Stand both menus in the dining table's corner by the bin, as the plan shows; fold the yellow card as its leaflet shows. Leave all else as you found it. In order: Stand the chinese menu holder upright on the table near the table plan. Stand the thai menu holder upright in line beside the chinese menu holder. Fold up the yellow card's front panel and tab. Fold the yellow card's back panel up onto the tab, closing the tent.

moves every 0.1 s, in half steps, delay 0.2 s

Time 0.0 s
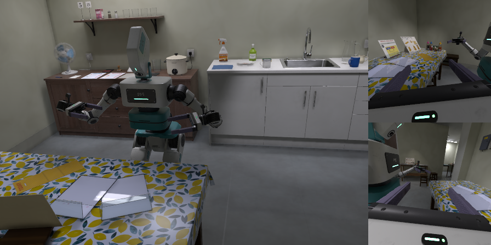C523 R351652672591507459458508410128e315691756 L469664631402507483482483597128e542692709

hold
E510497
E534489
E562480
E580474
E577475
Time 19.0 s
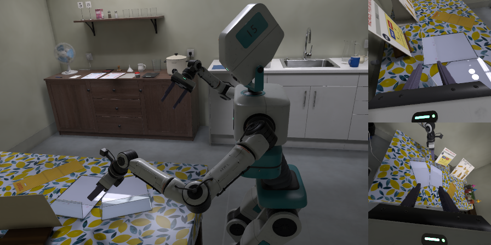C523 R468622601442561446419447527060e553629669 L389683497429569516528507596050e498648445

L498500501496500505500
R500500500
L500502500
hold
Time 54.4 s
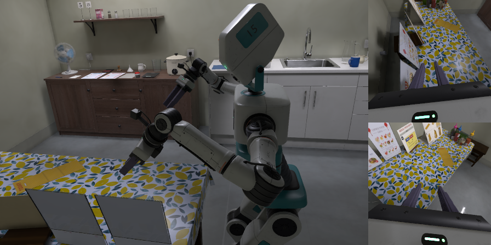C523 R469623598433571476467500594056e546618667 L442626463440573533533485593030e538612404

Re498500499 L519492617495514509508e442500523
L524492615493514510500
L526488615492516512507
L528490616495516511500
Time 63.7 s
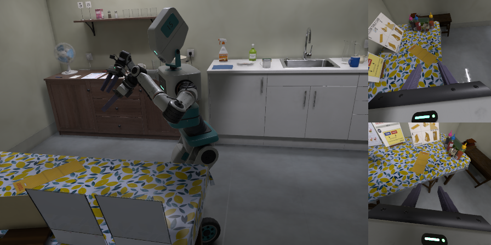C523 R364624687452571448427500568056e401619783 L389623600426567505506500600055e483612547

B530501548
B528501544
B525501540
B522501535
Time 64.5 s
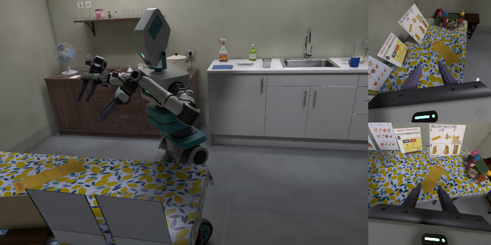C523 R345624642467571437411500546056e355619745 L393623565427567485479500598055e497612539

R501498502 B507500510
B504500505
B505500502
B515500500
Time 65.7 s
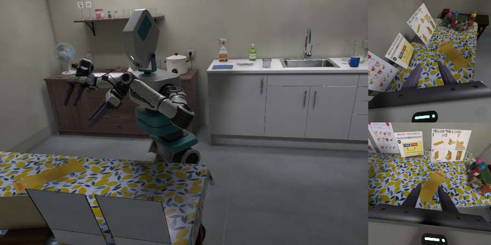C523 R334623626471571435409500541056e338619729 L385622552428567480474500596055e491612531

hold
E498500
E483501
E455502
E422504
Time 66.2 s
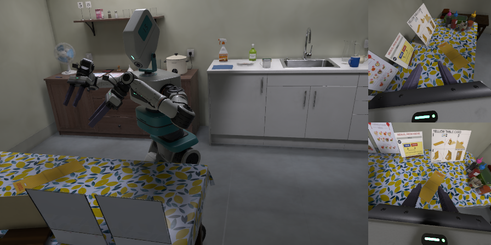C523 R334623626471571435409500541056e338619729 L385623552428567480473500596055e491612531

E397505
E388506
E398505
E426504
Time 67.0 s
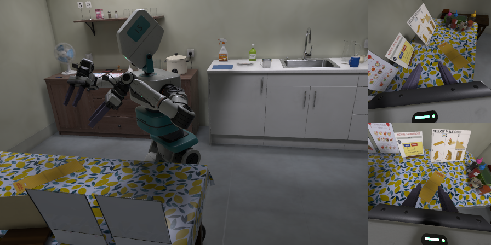C523 R334623626471571435409500541056e338619729 L385623552428567480473500596055e491612531

hold
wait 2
R505554493513508490497
R510610487526518481500
R514630482529520478500
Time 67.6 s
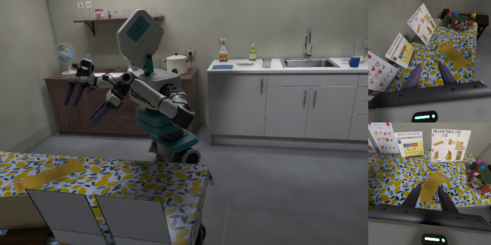C523 R334623626471571435409500541056e338619729 L385623552428567480473500596055e491612531

R515628485529520478500
R515626487529520478500
R515624487529520478500
R517624486529520478500
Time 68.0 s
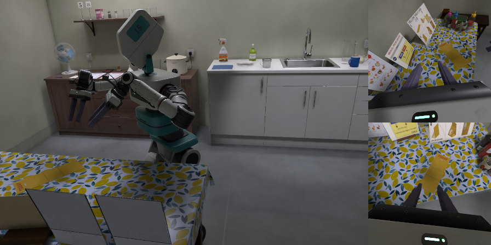C523 R336649623476586456416504554053e336624718 L385623552428567480473500596055e491612531

R515622485529520478500
R510616487527520479500
R506610487526518481497
R499602488522516484497
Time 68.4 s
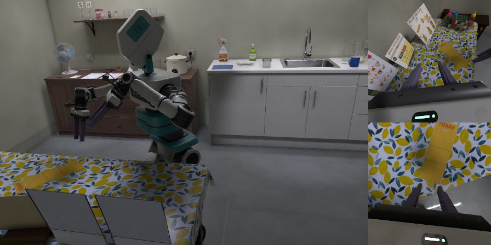C523 R340677619487597480426504567053e337633704 L385623552428567480473500596055e491612531

R494590489519514487497
R494554493510508491500
hold
hold
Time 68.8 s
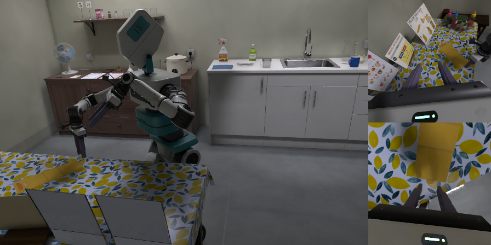C523 R340701617500600500436500577050e341641691 L385623552428567480473500596055e491612531

R500498500
hold
hold
R500522500500500500495
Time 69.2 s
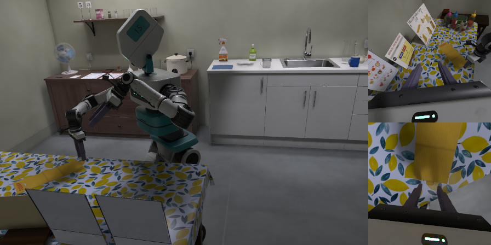C523 R340702617500600500436500577050e341641691 L385623552428567480473500596055e491612531

R500542500500502500500
R501540498
R501524498
R500512500
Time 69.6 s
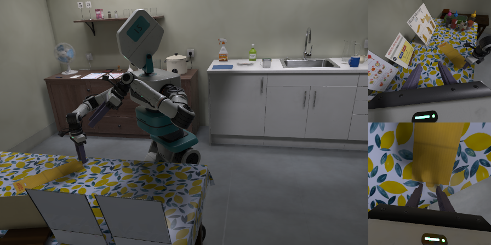C523 R340708617500600500437500578045e342644691 L385623552428567480473500596055e491612531

hold
hold
R500504500500500500460
R500504500500500500460
R500504500500500500460
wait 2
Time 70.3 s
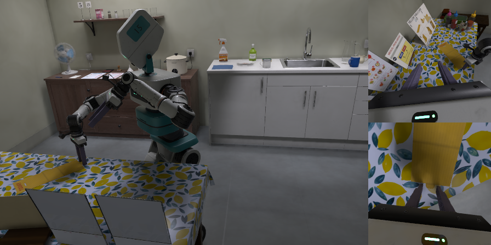C523 R340709616500600500437500578045e342644691 L385623552428567480473500596055e491612531

R500504500500500500471
hold
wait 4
R497488503500496500500 L497504501
R493476506500492500500 L490512507500502500500
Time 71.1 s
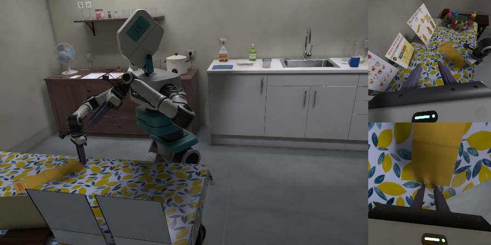C523 R340709616500600500437500578029e342644691 L385623552428567480473500596055e491612531

R483476514500480500500 L472536523500504500500
R472490525501468498500 L455562537500506500500
R463498530501460498500 L445578546500508500500
R463500530500458500500 L442578547499510502500
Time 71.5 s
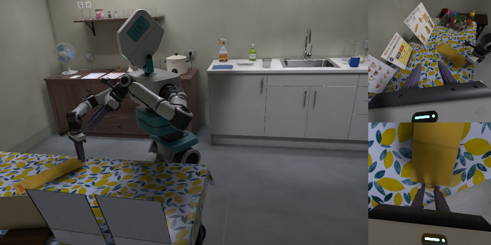C523 R337705619500600500429500570029e341642693 L381628555428567482475500597055e488614531

R463500530500458500500 L445578546499510502500
R463500530500458500500 L446578544500508500500
R461500524500458500500 L446578544500508500500
R461500520500458500500 L446578544500508500500e448538514
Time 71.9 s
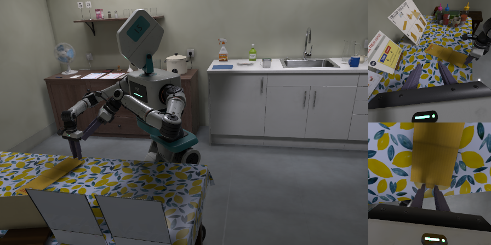C523 R329705625500600500410500544029e339640699 L369646565427567487482500598055e477622531

R460500517500458500500 L449582541499508502500e459540515
R459502515500458500500 L452582540499508502500
R459502508500458500500 L453582538502508501500
R456500505499458502500 L453584538502508501500
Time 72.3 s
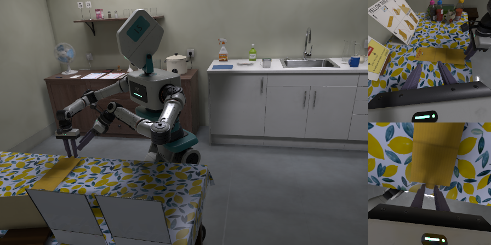C523 R320705630500600500401500513029e338637702 L357663575426567491488500599055e466630534

R455500502499458502500 L453584536499508502500
R458502501500458500500 L453584536499508502500
R458502501502458501500 L453584536500506500500e464540532
R458502501501460503500 L459578534500506500500e467534531
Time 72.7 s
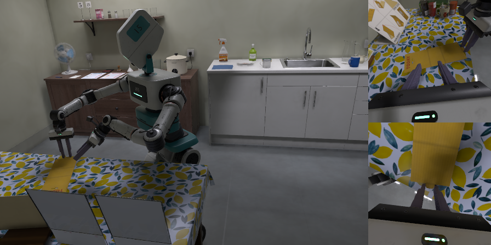C523 R311706631500600500402500481029e337635701 L347682583425566496494500600055e457641540

R473500501499476502500 L476548520e483522519
hold
R500498500500498500500 L499498497
hold
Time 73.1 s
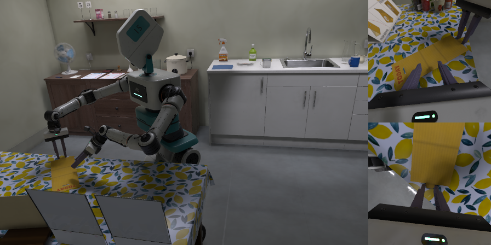C523 R304706631500600500409500460029e337634698 L340695589425566498498500600055e451649546

hold
hold
hold
L470520498
L443538497
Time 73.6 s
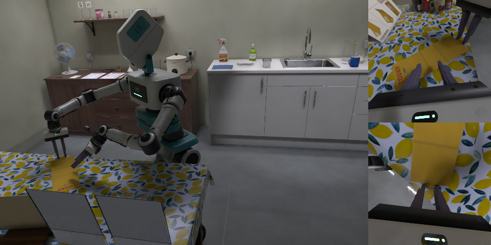C523 R304706631500600500409500459029e337634698 L340695589425566498497500600055e451649546

L439546499
R500500500502500501500 L452542501
R501498498504500502500 L473536501
R501492498507500503500 L491528500
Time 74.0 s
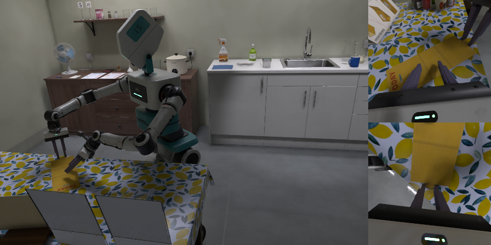C523 R304706631500600501409500459029e337634698 L329703589425567498497500600055e444651551

R502478496511500505500 L500516500
R503464493513500506500
R505460489515500506500
R506460487515500506500
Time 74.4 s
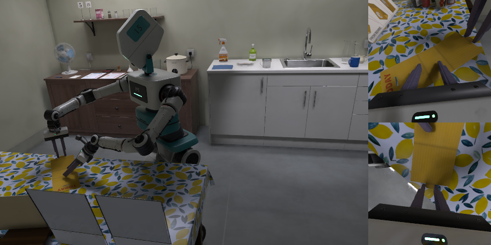C523 R304702630496600508409500459029e337631693 L326707589425566498498500600055e442653554

R507460484515500506500
R508462482515500506500
R510464478515500506500
R510466478515500506500
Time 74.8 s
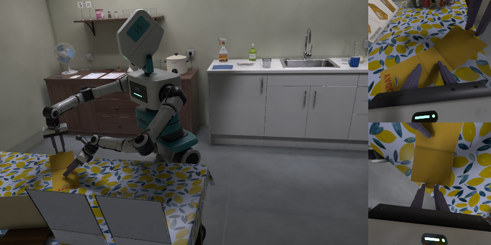C523 R305694627491598519409500459029e338627686 L326707589425566498497500600055e442653554

R511468474515500506500
R511470474513500506510
R507482484507500503500
hold
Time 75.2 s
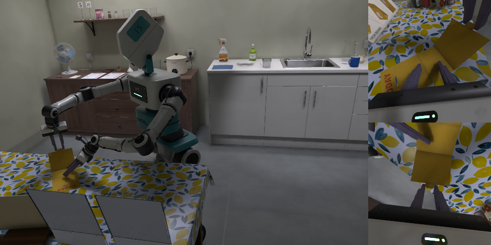C523 R308686622486594531409500459029e343622671 L326707589425566498497500600055e442653554

hold
R499502502498504499500
R501510507487526490500
R502516516475550482500
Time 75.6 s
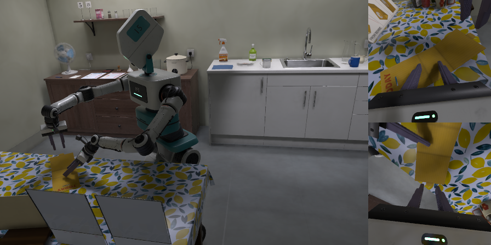C523 R308685621486594532409500459039e343621670 L326707589425566498497500600055e442653554

R500518520470560478500 L500506500
R501516518468560477497
R500514515468562477500
R498514514468562477496
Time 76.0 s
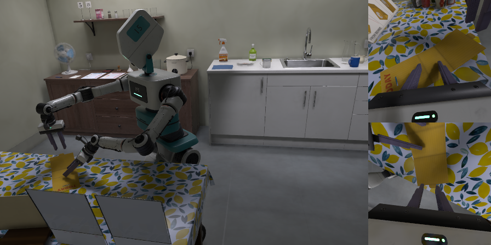C523 R309688624507599515401508494039e340624678 L326707589425566498498500600055e442653554

R495514515468560477500
R495512515468560477500
R494510515469562476500
R492510514469562476500
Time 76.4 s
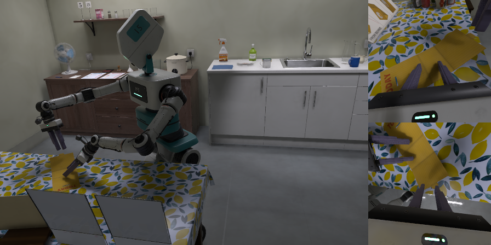C523 R308691628524596484411528535035e337631696 L326707589425566498498500600055e442653554

R492510514468560477500
R489508515468560477496
R486506516468560477500
R486506516472556479500
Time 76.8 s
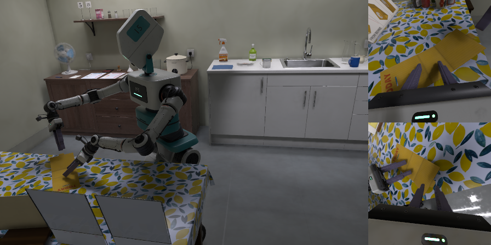C523 R306693631524583450441553561035e339639717 L326707589425566498498500600055e442653554

R491504509481536487500
hold
hold
hold
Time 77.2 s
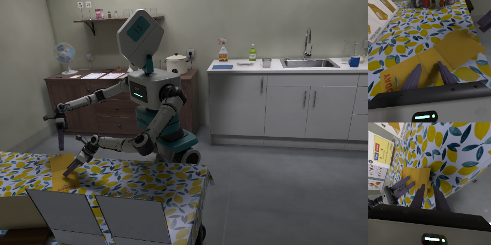C523 R304694634513571431470569565031e346644735 L326707589425566498498500600055e442653554

R500502500
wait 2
R504506486
R508512477
R506514476
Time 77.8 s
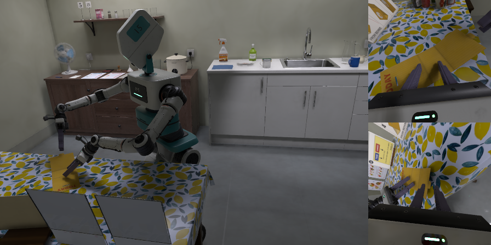C523 R304694633514571431470569565031e346644735 L326707589425566498498500600055e442653554

R504516482
R503516484500502500500
R502516486
hold
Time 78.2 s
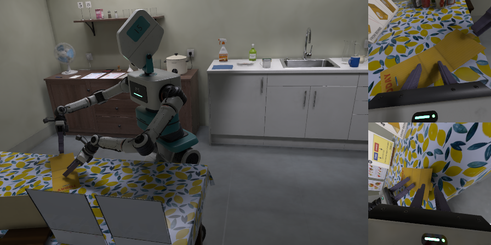C523 R306697628514571431470569565031e346646731 L326707589425566498497500600055e442653554

R501504498
hold
R500500500500500500469
hold
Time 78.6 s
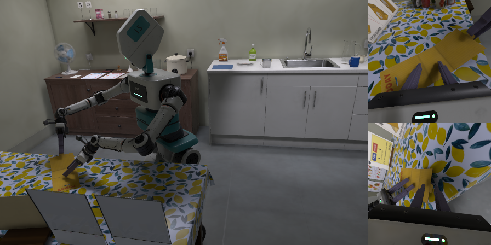C523 R306699627513571431470569566031e346647730 L326707589425566498498500600055e442653554

hold
hold
hold
hold
hold
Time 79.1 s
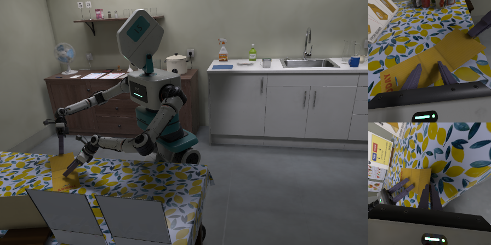C523 R306699627513571431470570565001e346647731 L326707589425566498498500600055e442653554

hold
R505478489514500504500
R510454478528500510500
R516446468533500515500
R518452464533500515500
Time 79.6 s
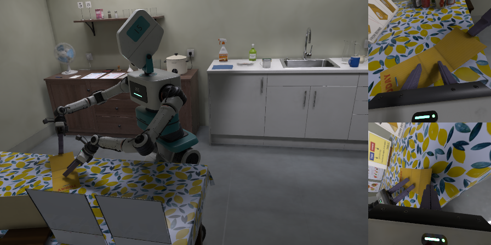C523 R306695625511576435469564570000e345645730 L326707589425566498498500600055e442653554

R519456458532498512500
R520462454532498512500
R522468451531500514500
R523474447531500514500
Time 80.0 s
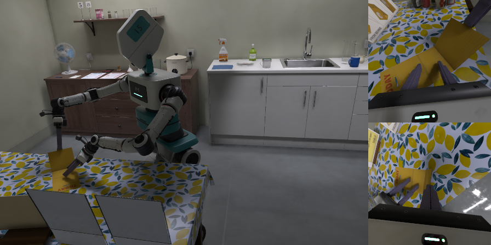C523 R310685617502590456463542583000e339637717 L326707589425566498497500600055e442653554

R524480445532500512500
R525488443529500513500
R525496443527500512500
R525502443528500510500
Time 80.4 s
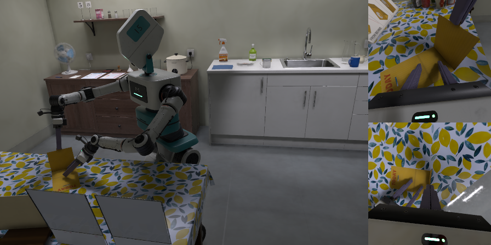C523 R316679604491598481459514590000e337628689 L326707589425566498497500600055e442653554

R525510443528500510500
R524516445527500512500
R520518454524500510500
R515516467518500508500
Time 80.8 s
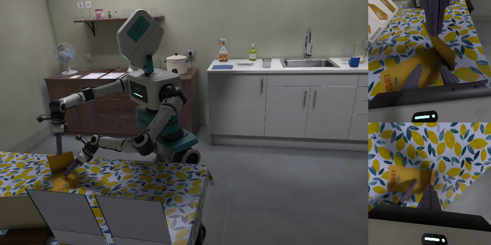C523 R321681593483599499459494591000e344623670 L326707589425566498497500600055e442653554

R503502493
R493490516
R484484537
R477482547
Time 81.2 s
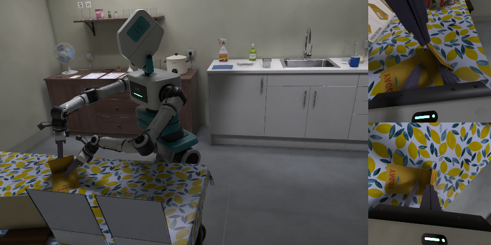C523 R323682589477597511460481590000e354620654 L326707589425566498498500600055e443653554

R474488554497500497500
R475494557
R474502559499500497500
R476506555499500497500 L503504499
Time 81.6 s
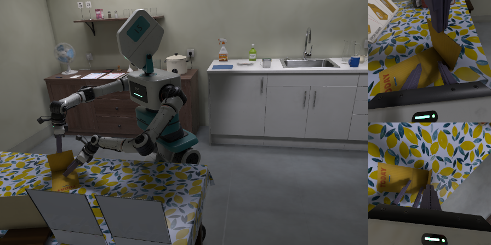C523 R317679601478597508460483590000e344621669 L326707589425566498498500600055e442654554

R477512551 L513496499
R479516548 L526484501
R481522542 L534470502e521486477
R483528538 L539464500e525482474
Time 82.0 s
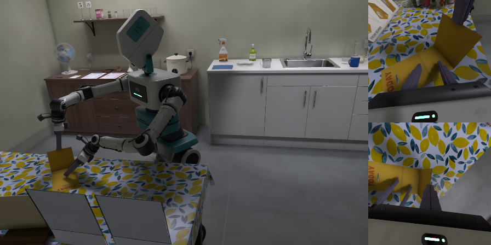C523 R312681612479597507460484590000e339623681 L329705589425566498497500600055e444653552

R484532537 L541464501e526484476
R485534533 L541462501
R487536529 L541462501
R488538527 L539464500
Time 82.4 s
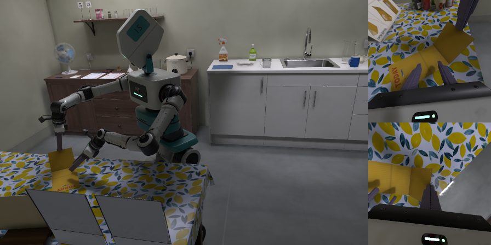C523 R309687619479597508460484590000e338625687 L337698589425566498497500600055e449650548

R490542524 L537466501
R491544520 L534470502
R493546516 L523482502
R494544513 L512490499502500501500
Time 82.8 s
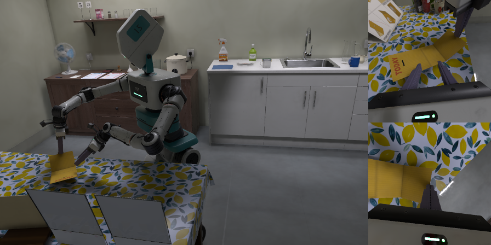C523 R307696625479597508460484590000e337629692 L346690589425566498497500600055e454648544

R496538509 L507490490510496502500
R498526505 L508484477521492503497
R499514502 L512474464538488504500
L517464453550484507500e569480473
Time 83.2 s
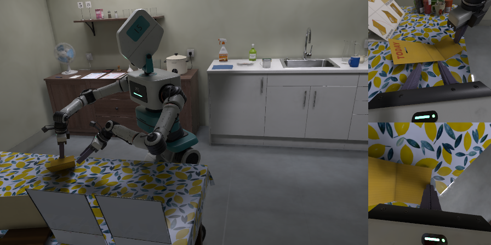C523 R306705627479597508460484590000e338633695 L349687587424565501494492600055e460646541

L520460445553482508500
L518458445553482508500
L518460445554482506500
L518460445552482506500
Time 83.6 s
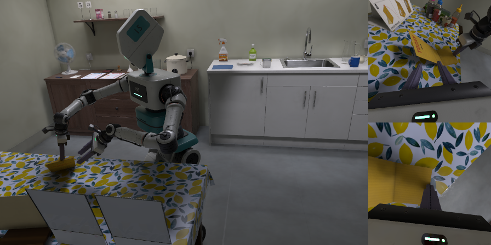C523 R306706627479597508460484590000e338634695 L352680577421559513484459590052e472643537

L516458444552480506500
L516460448550482507497
L510476467531490505500
L503492488510496502497
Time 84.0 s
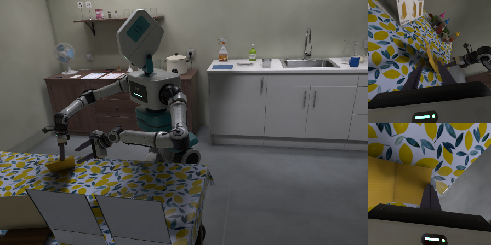C523 R305706627479597508460484590000e338634695 L357669563415547524475424560052e488638534

L498500499502498501497
L499500502500500500500
hold
hold
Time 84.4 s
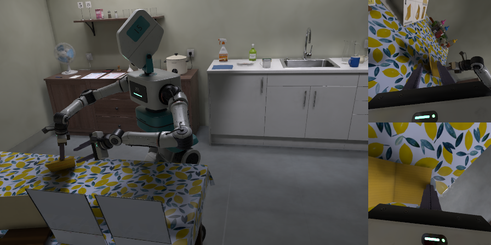C523 R305706627479597508460484590000e338634695 L357668562414544525475421555049e490638534

hold
L469516506500502500494
L441530511498502499481
R500502500 L432536516e431524509
L438532516
